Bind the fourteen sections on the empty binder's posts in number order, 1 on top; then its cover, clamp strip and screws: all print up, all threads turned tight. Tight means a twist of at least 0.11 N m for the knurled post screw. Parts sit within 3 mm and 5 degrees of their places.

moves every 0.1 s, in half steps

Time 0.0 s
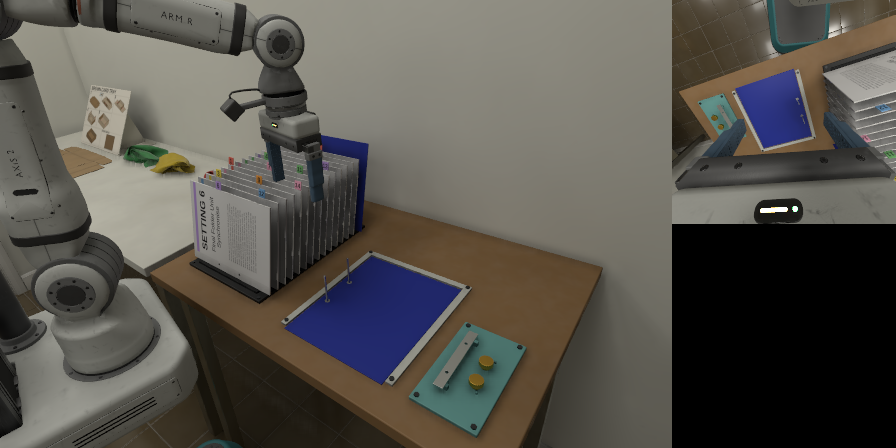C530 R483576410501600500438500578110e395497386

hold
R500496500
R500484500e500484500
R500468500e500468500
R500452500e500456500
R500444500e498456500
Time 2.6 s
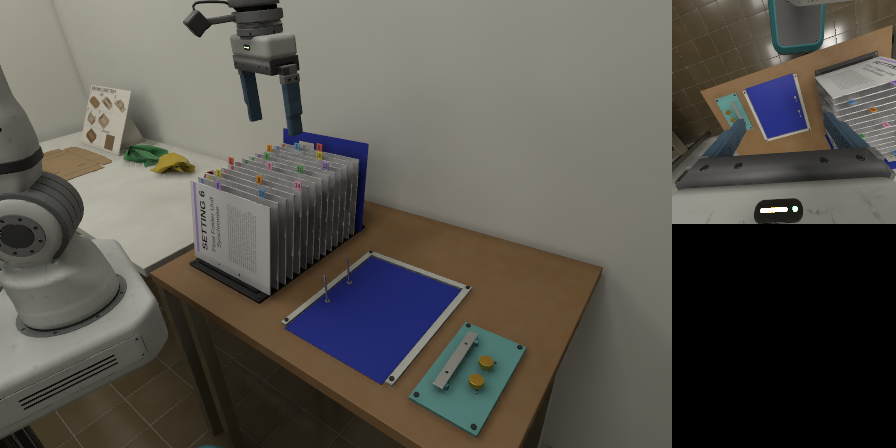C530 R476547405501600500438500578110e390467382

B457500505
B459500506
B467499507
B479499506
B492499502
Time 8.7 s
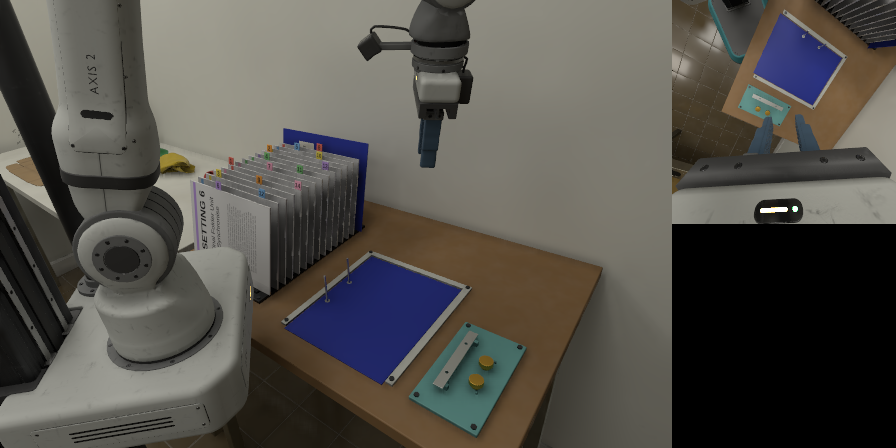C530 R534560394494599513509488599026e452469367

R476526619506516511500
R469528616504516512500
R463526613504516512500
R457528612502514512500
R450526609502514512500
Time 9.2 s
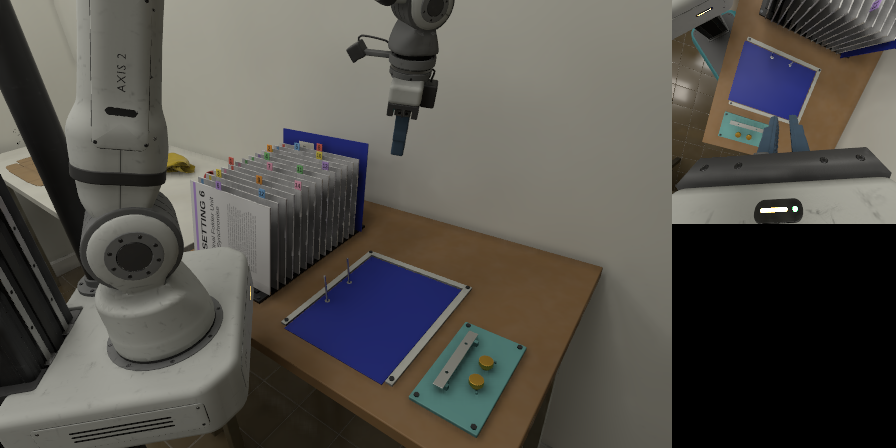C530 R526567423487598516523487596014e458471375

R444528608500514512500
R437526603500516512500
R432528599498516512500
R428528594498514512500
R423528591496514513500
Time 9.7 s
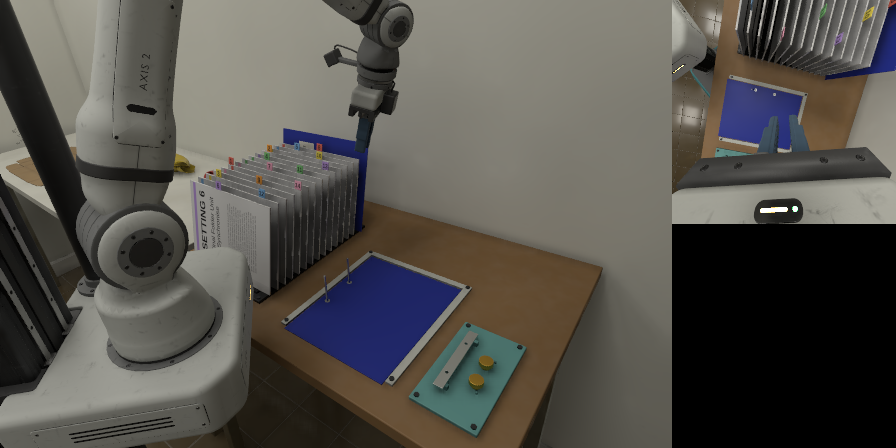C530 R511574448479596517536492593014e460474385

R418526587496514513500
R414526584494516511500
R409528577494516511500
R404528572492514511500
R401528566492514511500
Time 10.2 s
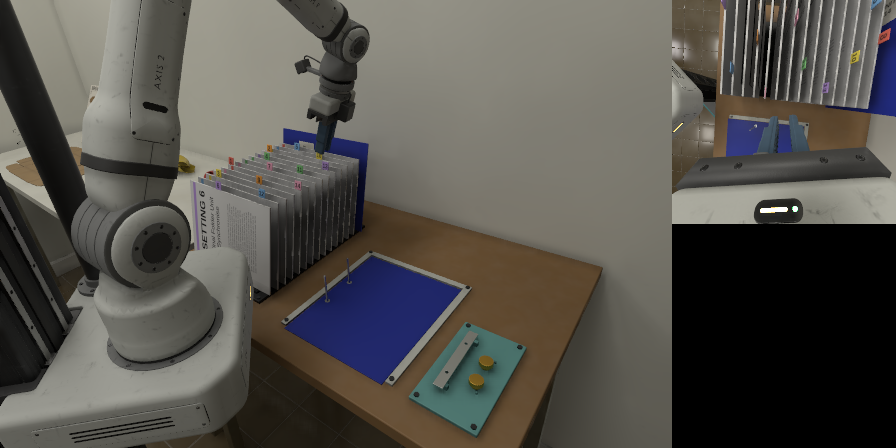C530 R489581469471595514548501588014e458477396

R401528564492514511500
R397528556490514512500
R393528551490514512500
R390528545489514510500
R393528539489514510500
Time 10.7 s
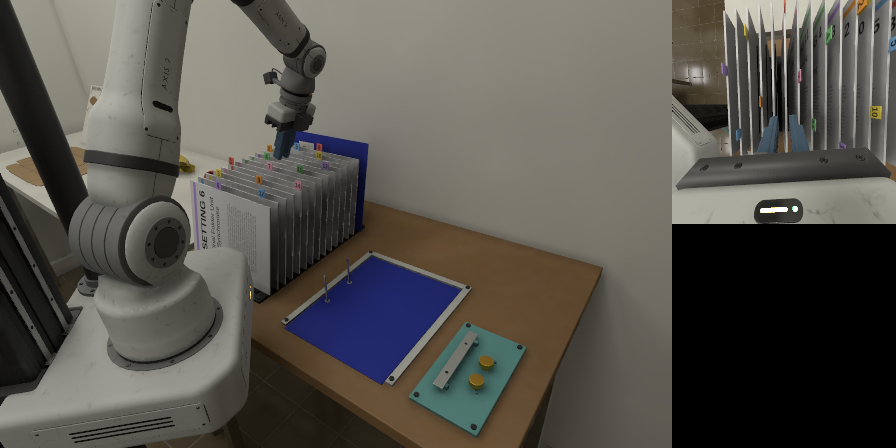C530 R463588483464593510558514580014e453480408

R410522530489512508500
R434516520491508505500
R465508509496504503500
hold
hold
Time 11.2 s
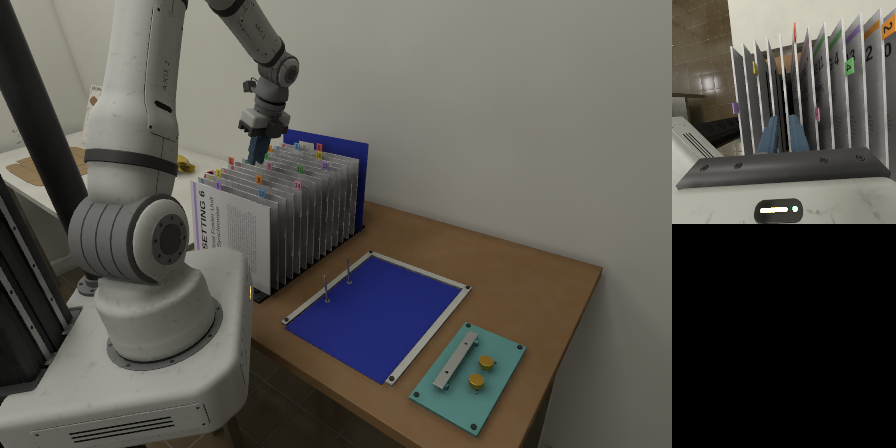C530 R448592488461592507562521576014e449482413

hold
hold
R494514503
R491530505
R488546504
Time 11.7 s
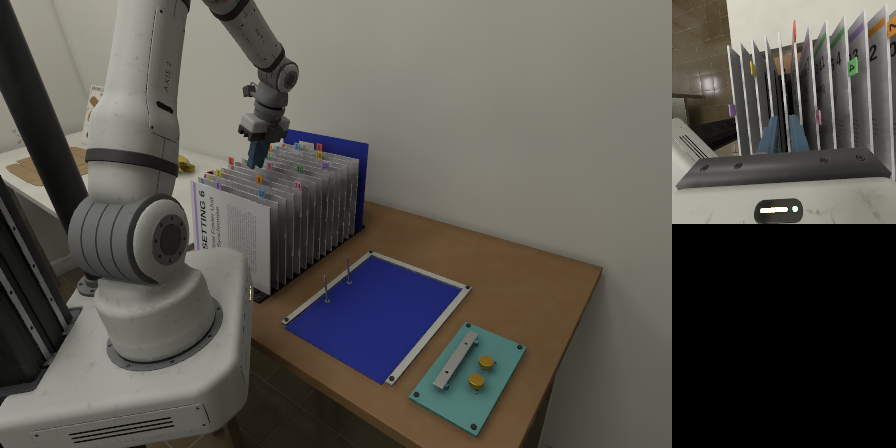C530 R447595488461592507562521576014e449483414

R490548500
R493544493
R495536493
R497522496
hold
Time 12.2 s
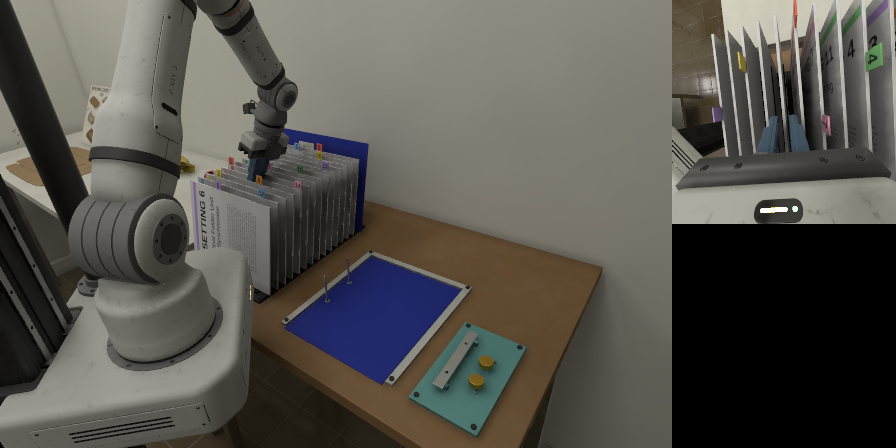C530 R446604487461592507562521576014e450486419

R500500500
R500500500500500500485
hold
hold
hold
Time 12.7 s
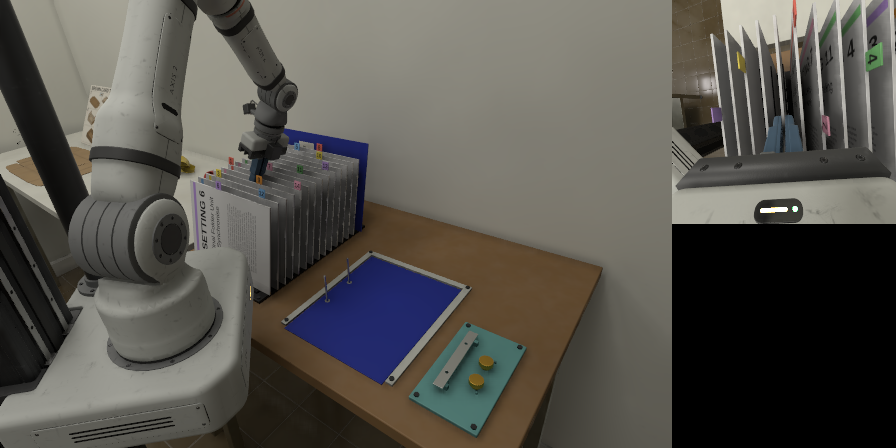C530 R446604488461592507562521576003e450486419

hold
hold
R506476499
R512450498
R527422492
R544412481
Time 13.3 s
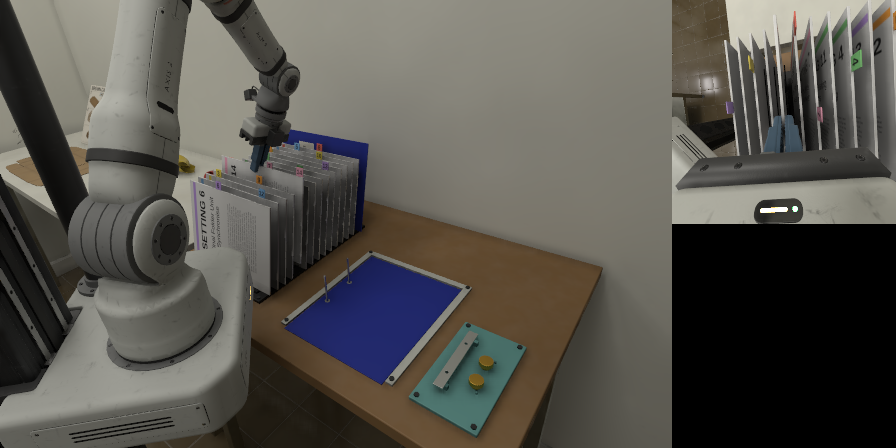C530 R449594486461592507562521576003e450483414

R565422464
R581442447
R589466436
R593480431
R592488429
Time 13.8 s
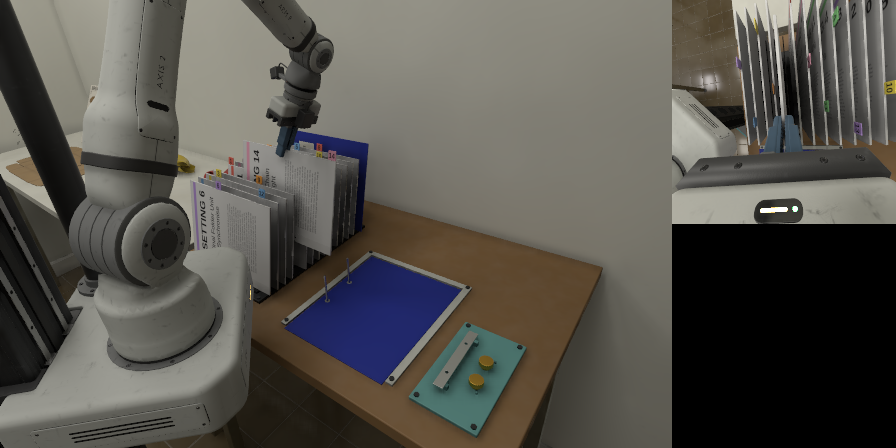C530 R470583472461592507562521576003e454478402

R594488429
R592488429
R592488427
R592488429
R594488429
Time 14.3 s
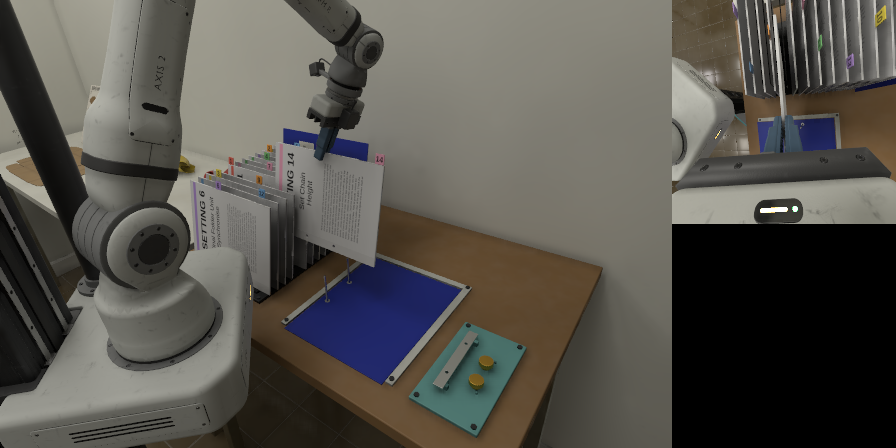C530 R493580454461592507562521576003e461476394

R594488429
R594490429500500502500
R585498432499506508500
R573506436498516512500
R547518452497524519500
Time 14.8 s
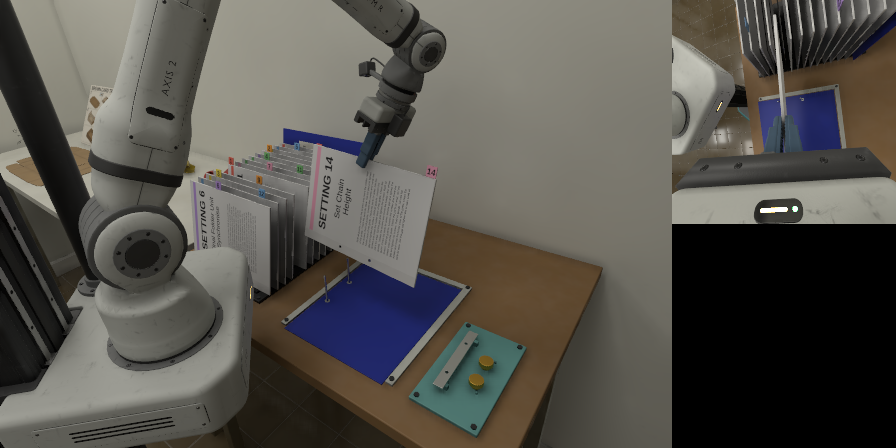C530 R514579437456589509566525571003e471478389

R525522466495528523500
R512528476496530527500
R511526478496530527500
R512526476496530525500
R512524476496532525500
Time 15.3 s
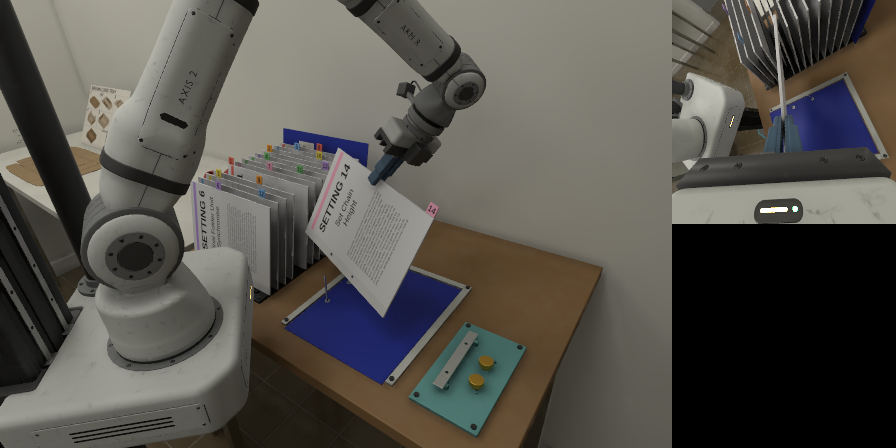C530 R517586431441578520574542552003e483484387

R513526478496532525500
R513526478496530527500
R513526478496530527500
R513524478498530527500
R515524477498532525500
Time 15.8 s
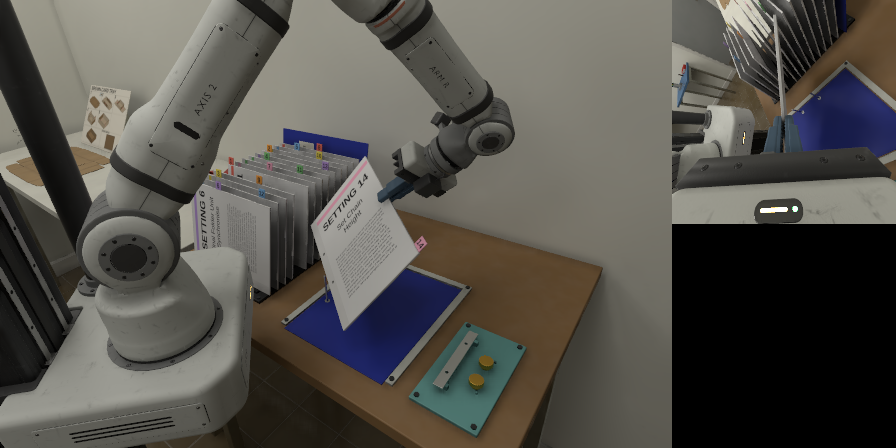C530 R521593425432564536574560530003e495491383

R515524477496532525500
R515526477496530527500
R515526477496530527500
R517526477498530527500
R517524477498530527500
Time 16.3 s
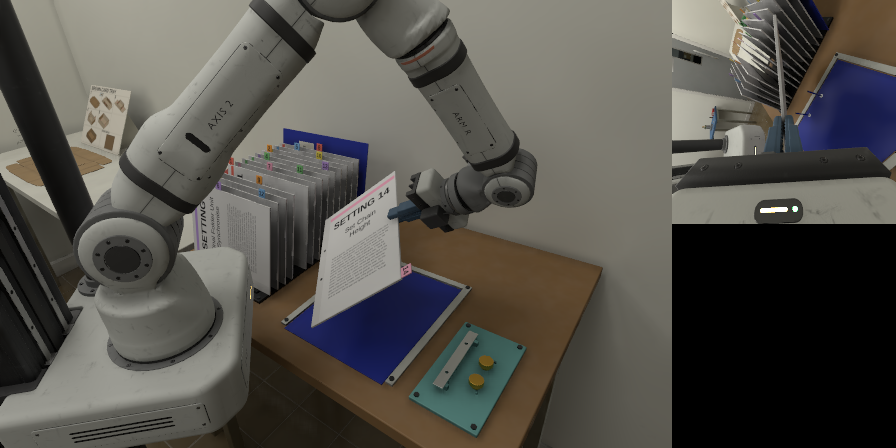C530 R525599419432550554564577510003e505498377

R517524477496530527500
R517526479496532527500
R517526479496532527500
R517526477498530527500
R517526477498530527500
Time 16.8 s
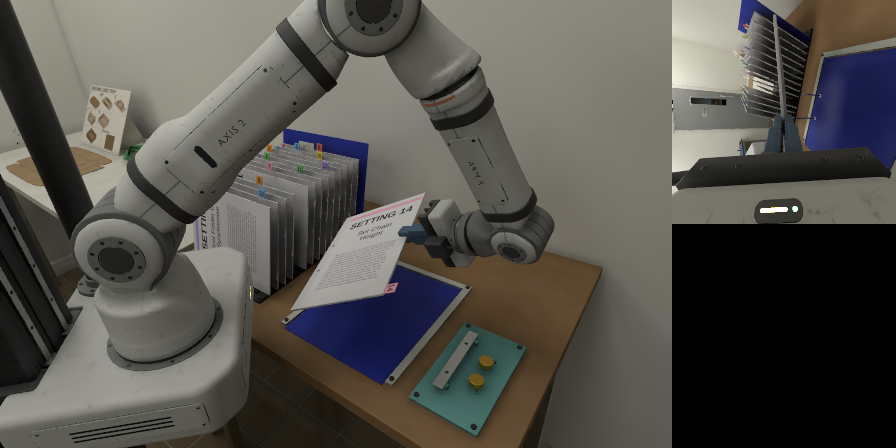C530 R529606414439536570545589493003e513507370

R515530481498530527500
R508538489498530527500
R504546497497526523500
R497546505497522519500
R493538507498516514500
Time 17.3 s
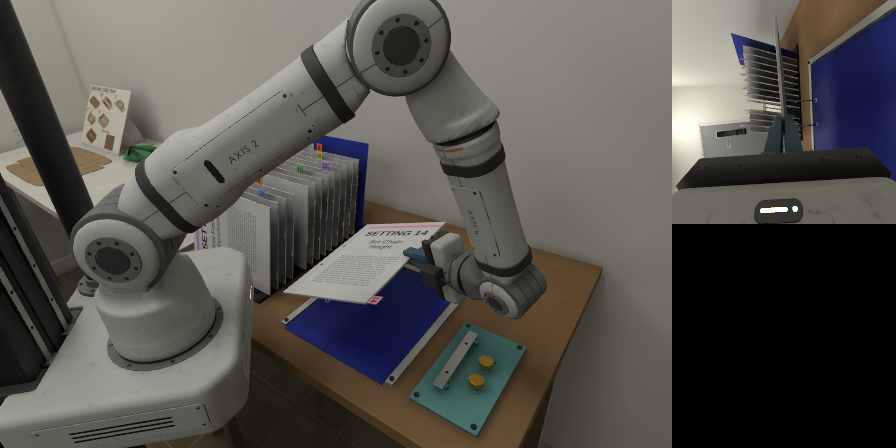C530 R531617412451528582524595483003e519516364

R493522505
R498506500501502504500
hold
R500498500
hold
R500504500
R504514497502500500500
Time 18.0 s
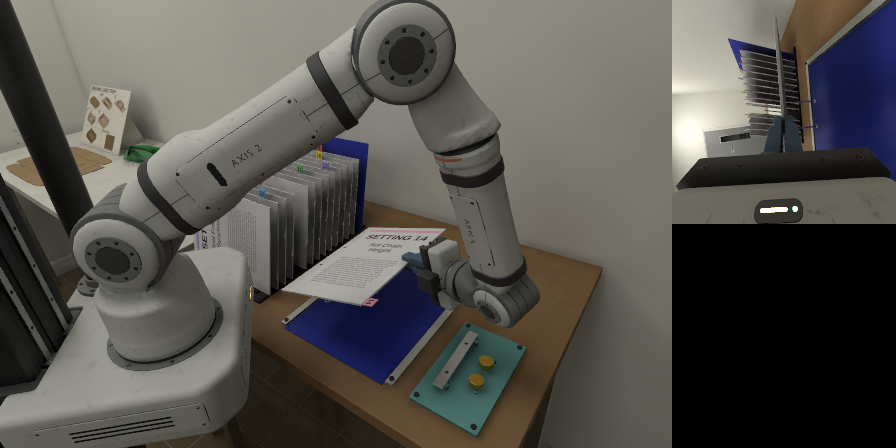C530 R530619413452527583522596482003e521518364

R505522495
R507524495502500500500
R504522497
R500520500
R500526500
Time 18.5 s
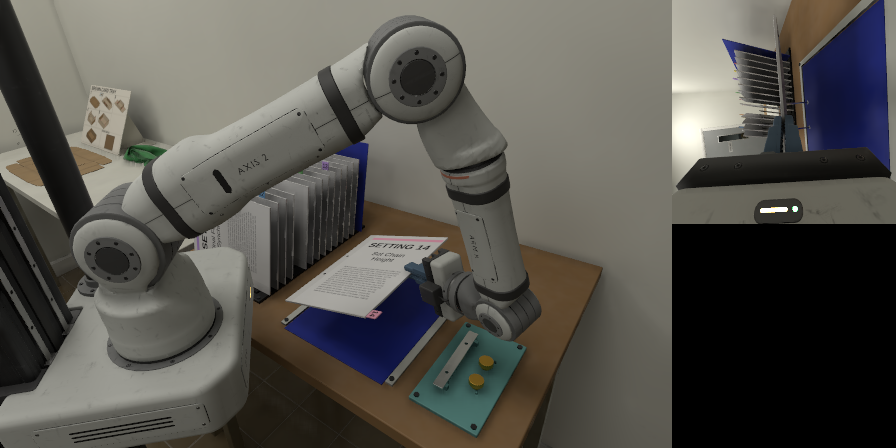C530 R531624412452526584523596483003e524523363

R500538500
R500550500
R498556500
R498552500
R498546500
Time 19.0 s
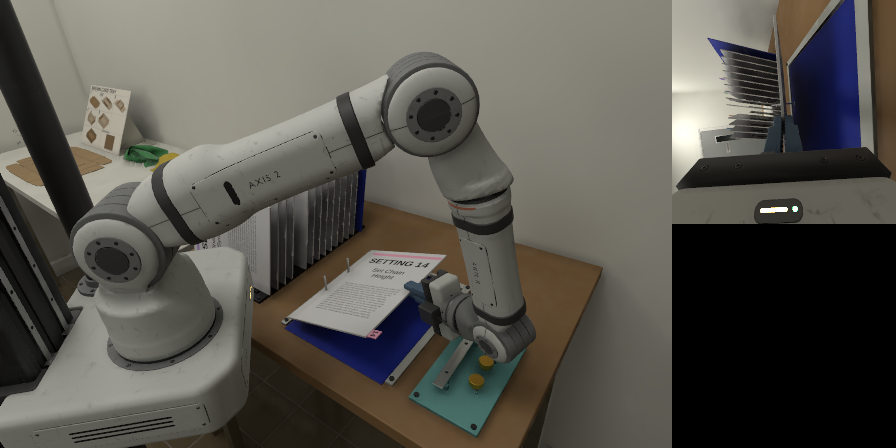C530 R531636412452526584523596483003e528534363

R500532500
R500516500
hold
hold
R498500498500500500540
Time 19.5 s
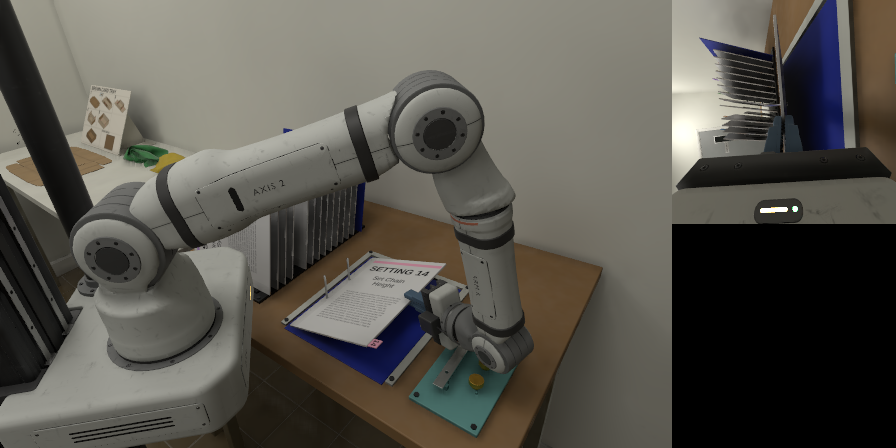C530 R531641412452526584523596483003e529538363

R498500498500500500540
R500498500500500500540
R500498500500500500540
R500498500500500500540
R500500500500500500540
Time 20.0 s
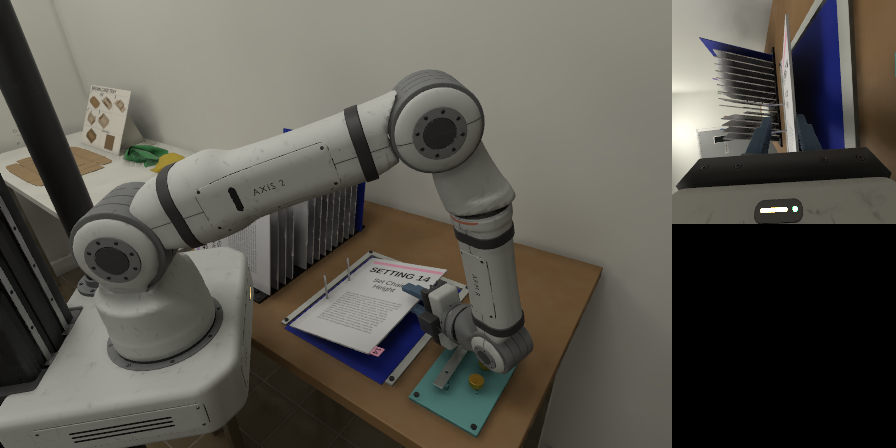C530 R531641412452527584523596483039e529537363

R500500500500500500540
R500500500500500500533
hold
hold
hold
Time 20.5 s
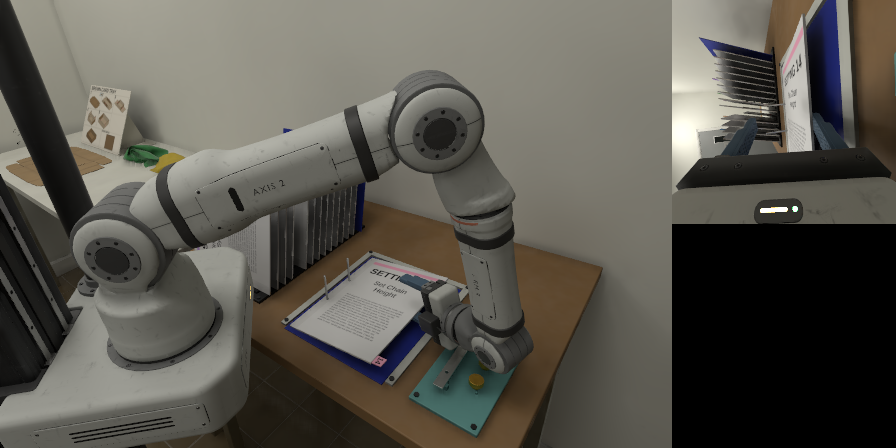C530 R531641412452527584523596483077e529538363

hold
R502498498
R514498488
R529492475
R533472475
R522446484502496498460
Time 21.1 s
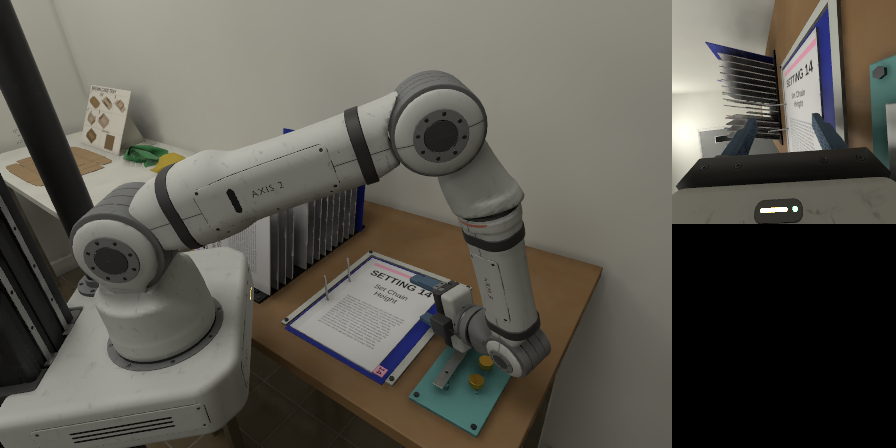C530 R536638408452526584523596483076e529537360

R495432517502488490460
R469430545502478484460
R452438566503472477460
R448448571502470475460
R448454571504470473468
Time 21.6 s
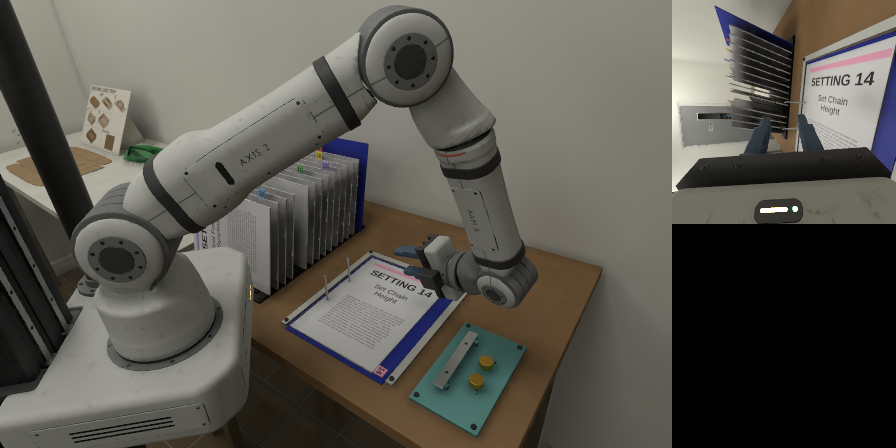C530 R528622421441534573541591491033e522521371

R450454570502468473500
R448454571502468473500
R448454571502468475500
R450456570504470475500
R452456570504468475500
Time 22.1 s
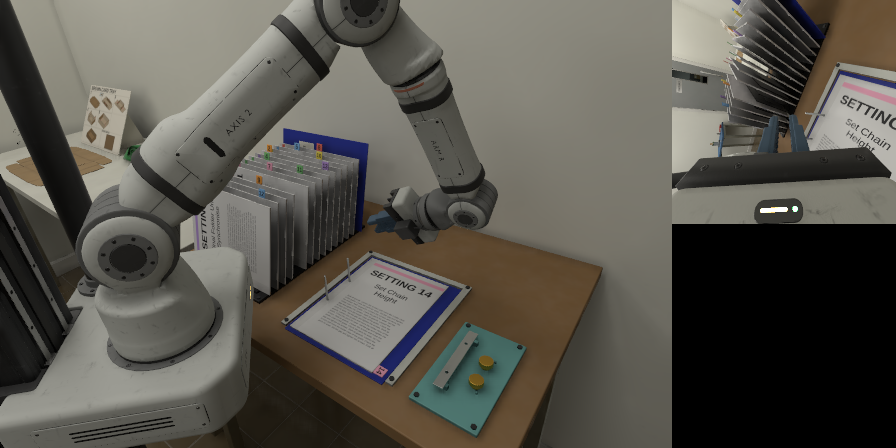C530 R515611439433547557561579507014e509506388

R452456570504468473500
R452454570502468473500
R452454570502470473500
R452456570502470475500
R454456570504470475500
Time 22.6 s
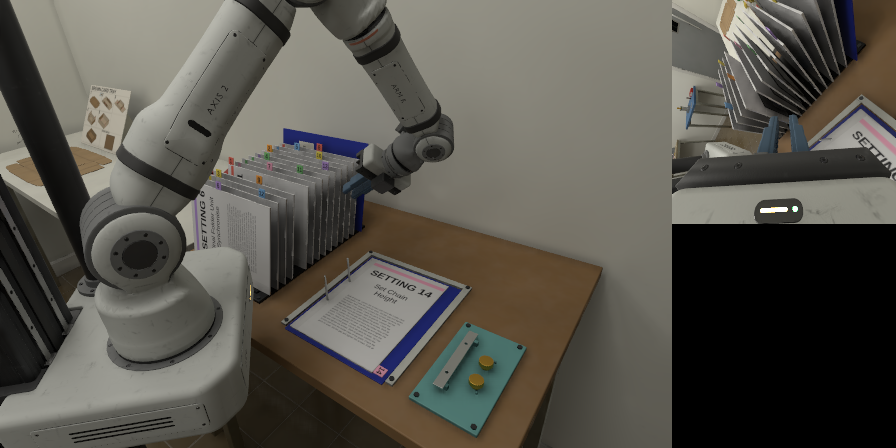C530 R503600457432562539573563527014e493495399

R454456570504468475500
R452458572504470473500
R451462576502470473500
R448470581502470475500
R446478585502468475500
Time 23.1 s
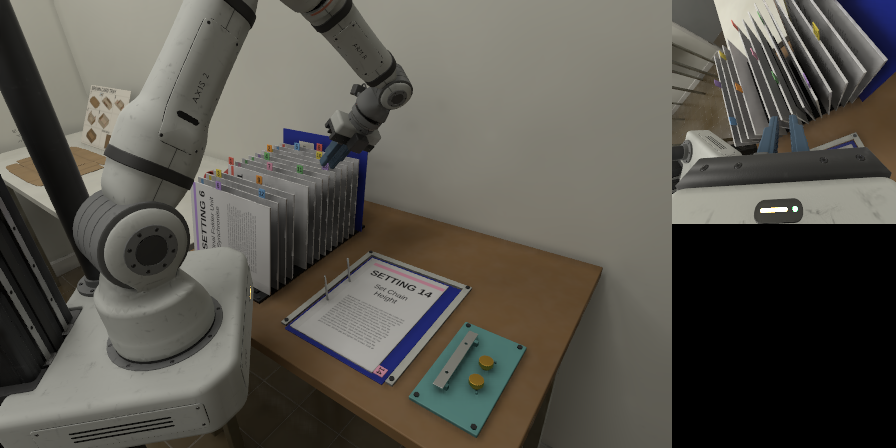C530 R491591476439576523575545548014e477489408

R441488588504470475500
R437496591504470475500
R435504593503472477500
R437510593503474477500
R439512590503476479500
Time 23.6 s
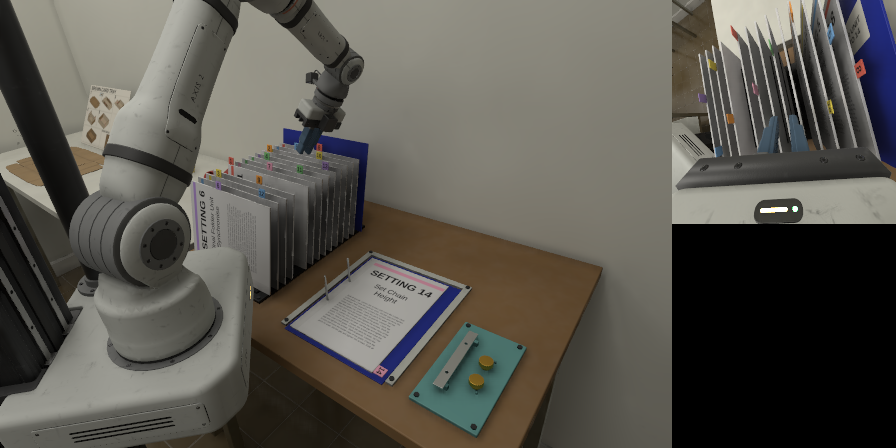C530 R476591499452587511568529567014e466492421

R442510584503476479500
R452508568503480483500
R465506550502486488500
R484502525
R495500509
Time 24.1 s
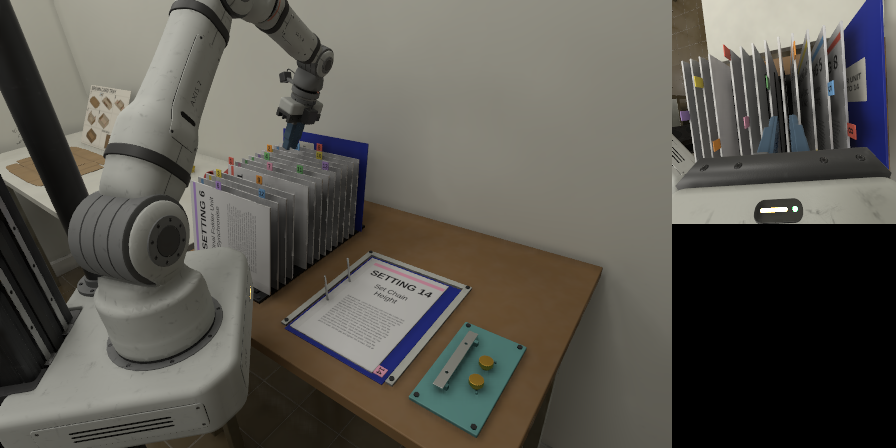C530 R466592512461592506562521576014e459498430

hold
hold
R497514496
R497530494500498500500
R495542493
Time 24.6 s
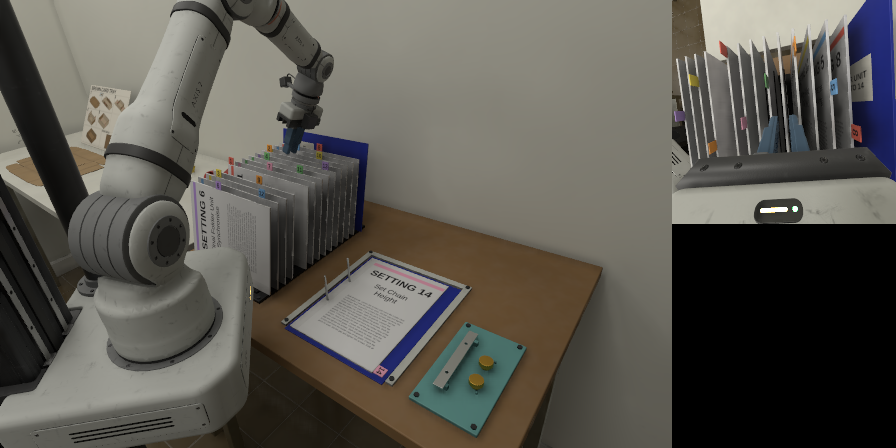C530 R466596512461592506561521576014e460499431

R495544493
R495540493
R495534493
R497520496
hold
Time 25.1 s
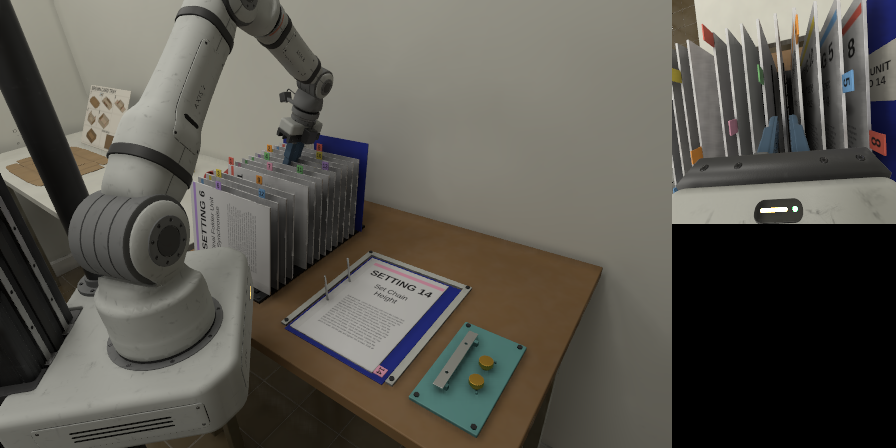C530 R465604510461592506561521576014e460501433

hold
R500498500500500500486
hold
R500500500
hold
hold
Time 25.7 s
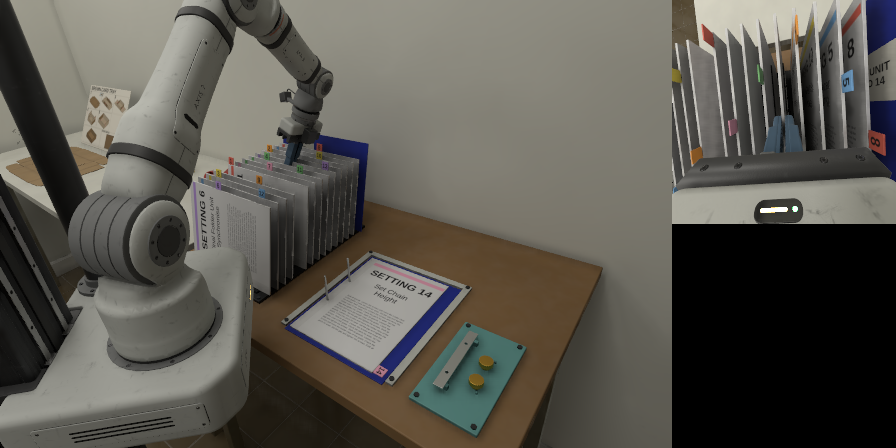C530 R465604510461592506561521576003e460501433

hold
R504476499
R512450498
R529422493
R546412481
R565420464
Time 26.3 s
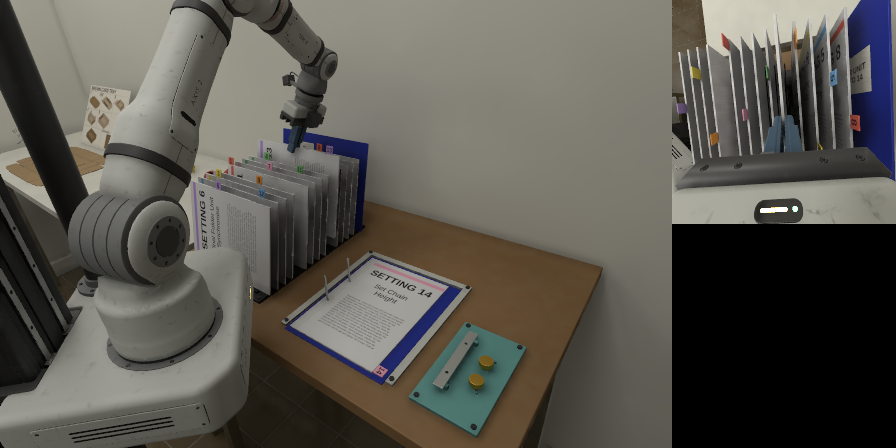C530 R470591509461592506561521576003e461497428

R581442447
R589468434
R593480431
R592486429500500500500
R594486429
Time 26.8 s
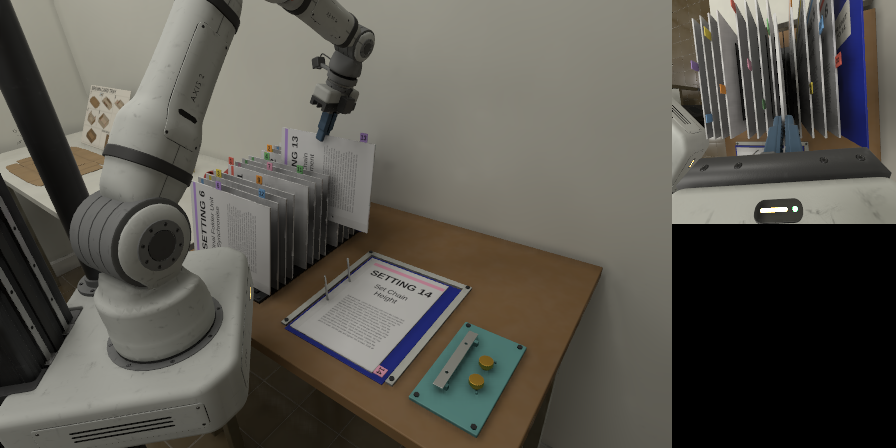C530 R492582493461592507561521576003e469491418

R594488427
R594488429
R592486429
R592486429
R592486429
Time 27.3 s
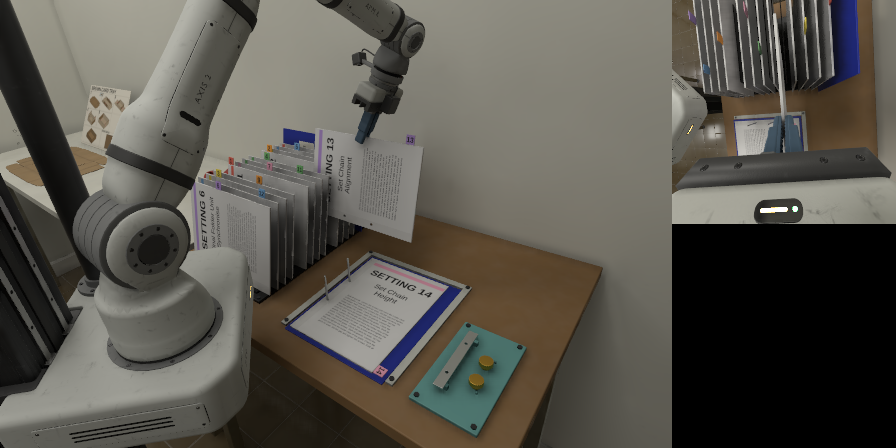C530 R515580475461592506561521576003e478491409

R592488429500502502500
R580496427499508506500
R562506428498516514500
R533514436497524521500
R510520448497528523500
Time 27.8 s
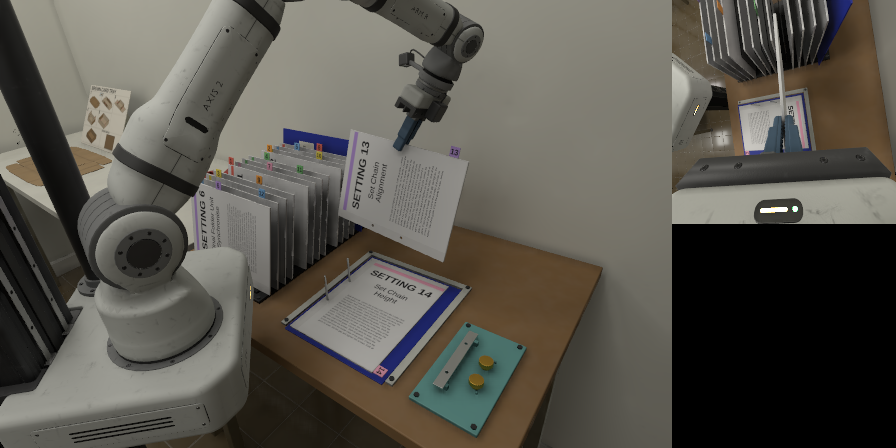C530 R533580457454588510567527570003e489494402

R497524454496530525500
R495526456496530527500
R497526456496532527500
R498524458496532527500
R496524458496530527500
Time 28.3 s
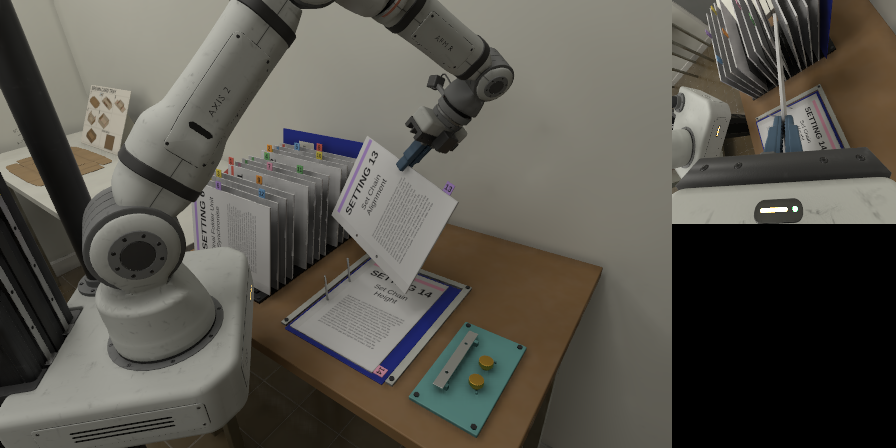C530 R532586446440576523575544549003e495496395

R498526458496530527500
R500528458496530525500
R497526456496530525500
R497526456496530527500
R500528458496530527500
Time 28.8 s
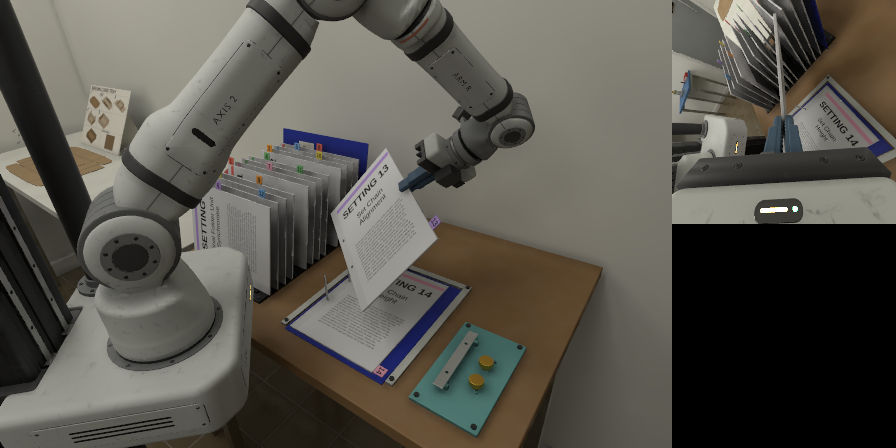C530 R531593436432563538573562528003e503499388

R501528457496530527500
R500528458496530527500
R500528458498530527500
R501530457498532527500
R504530459496532527500
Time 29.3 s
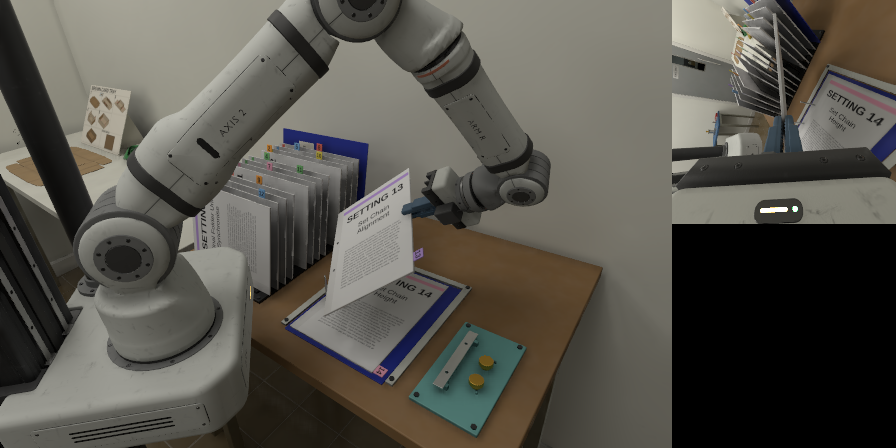C530 R532601425432548556562578508003e510505379

R503530457496530529500
R501532457498530527500
R501534457498530527500
R502532461496530527500
R503536465496530527500
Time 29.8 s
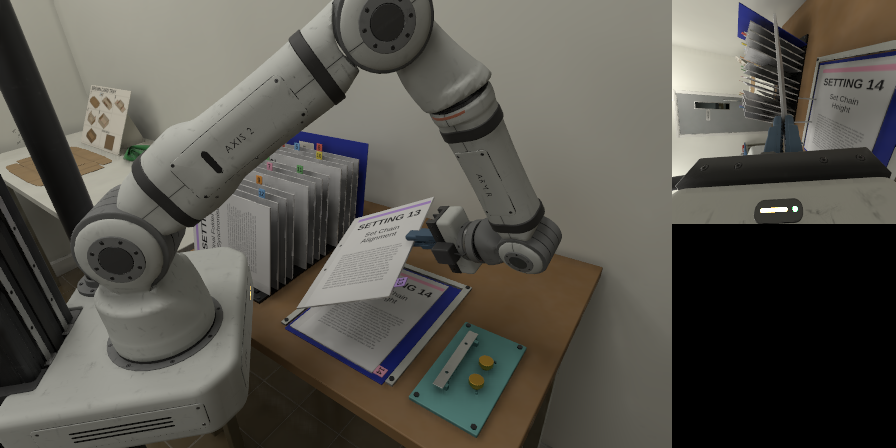C530 R532609415440534572542590492003e517512369

R500542476498528527500
R494550485498526525500
R491548497499522520500
R490538504498516514500
R495522505499508508500
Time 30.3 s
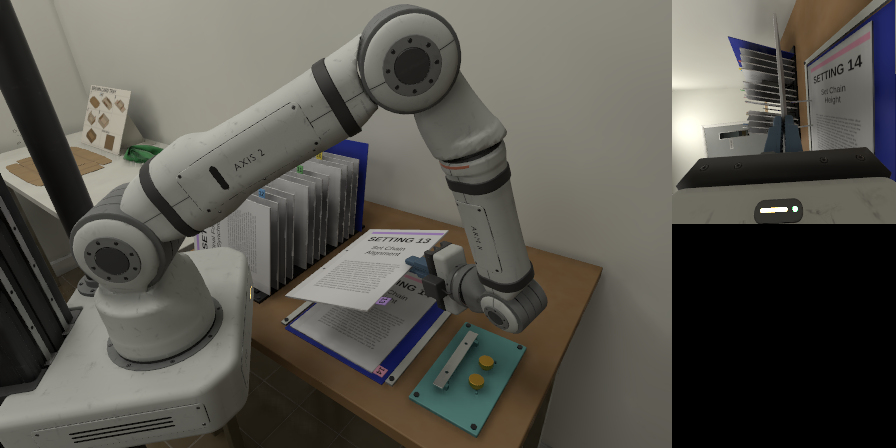C530 R532621411451526583522596483003e522521363

hold
R500500500
hold
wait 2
R500506500
R500516500502500500500
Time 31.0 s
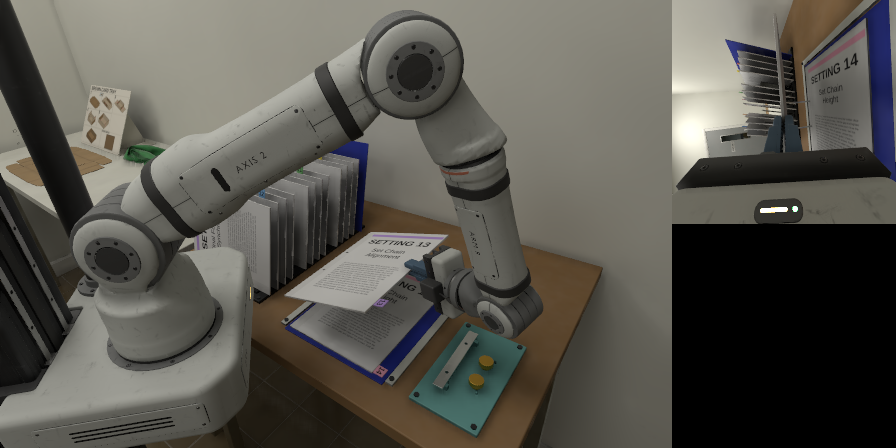C530 R531622412451526584521596483003e523522363

R500520500
R500520498502500502500
R500530498
R500542500
R500550502
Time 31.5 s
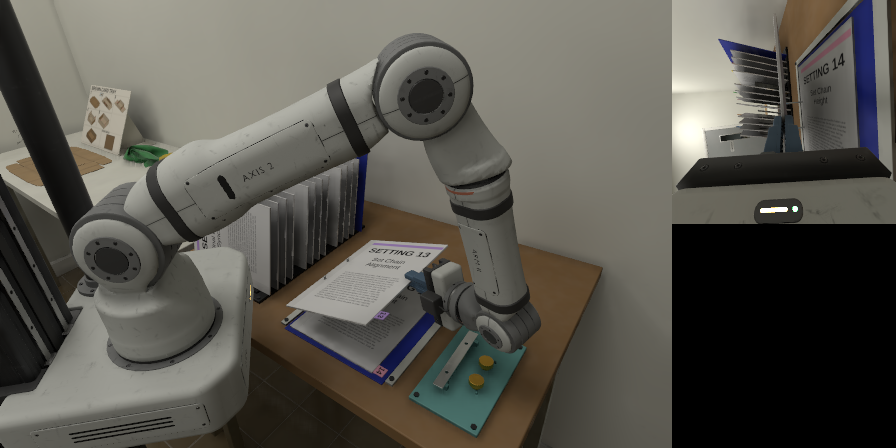C530 R532630412451525584521596484003e526529363

R498552500
R498548500
R498540500
R498522500
hold
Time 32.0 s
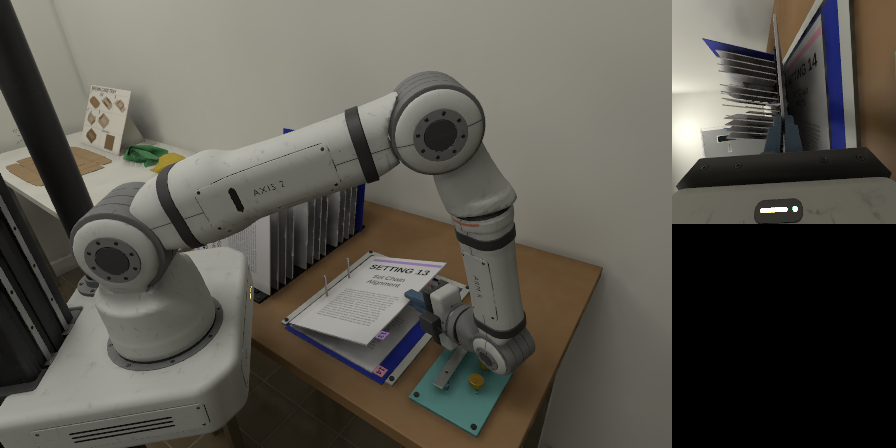C530 R531641412451525584521596483003e529538363

hold
R500498500
hold
R500500500500500500540
R498500500500500500540
R498500500500500500540
R500498500500500500540
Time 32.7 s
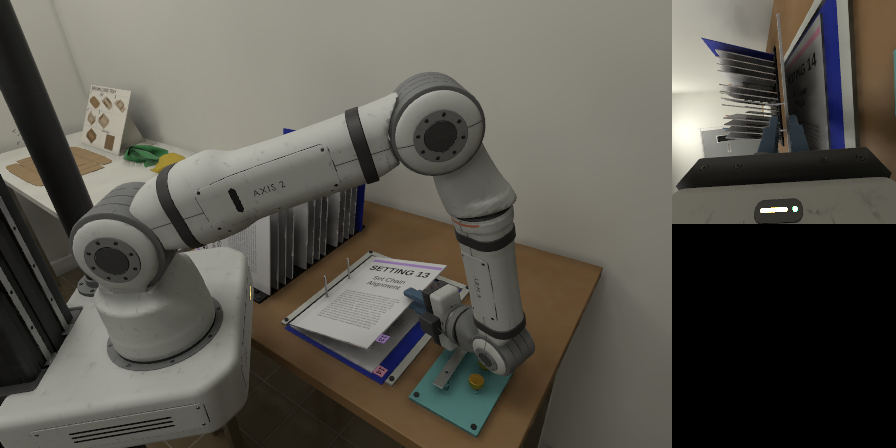C530 R531641412451525584521596483018e529538363

R500498500500500500540
R500498500500500500540
R500500500500500500540
R500500500500500500534
hold
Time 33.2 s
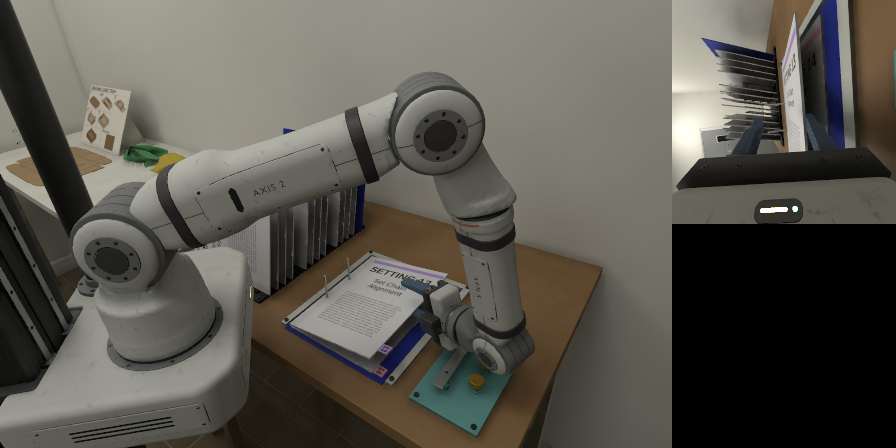C530 R531641412451525584521596483063e529538363

hold
hold
hold
R507498493
R523498480
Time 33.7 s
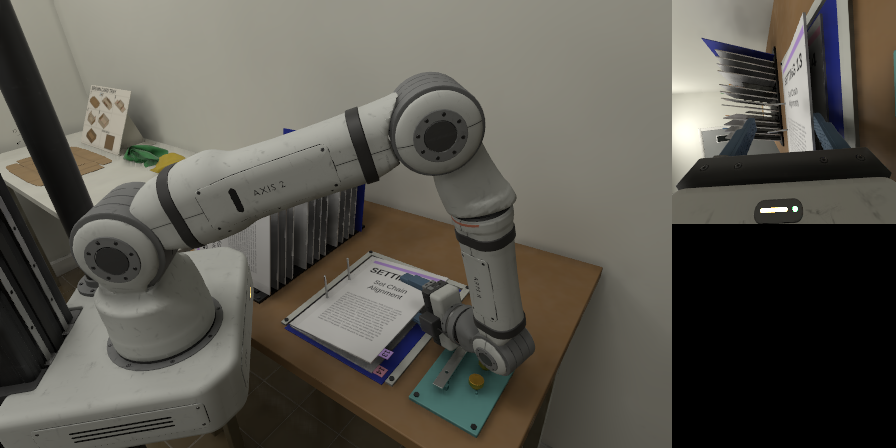C530 R532641412451525584521596483079e529538363

R532484473
R529460475500498500500
R503438493501492494460
R470428517502484486460
R443434535503476479460
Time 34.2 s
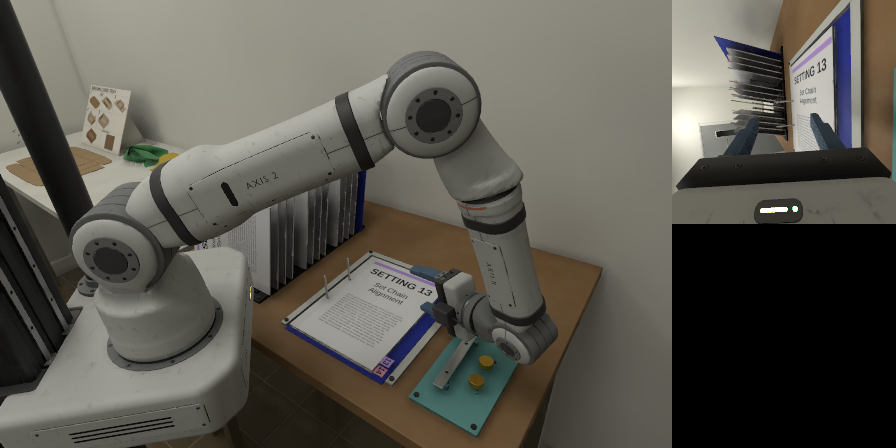C530 R534630408448527581526595485068e526530362

R430442543502472475460
R426452544502468475460
R426454544504468473464
R428456544504468473500
R428454544504470473500
